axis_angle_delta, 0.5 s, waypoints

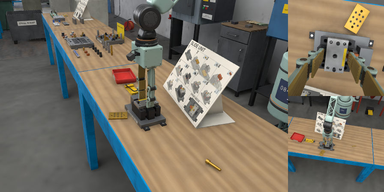R 910 -145 97, -1 0 -100, -1 -100 0, 68. Camera 1316 643 580, -40 -79 -47, -90 44 1

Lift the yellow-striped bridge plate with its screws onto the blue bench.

position: 0.0 -0.1 -0.6; rotation: -0.27 -0.94 0.19 0.1; gripper: 6.2
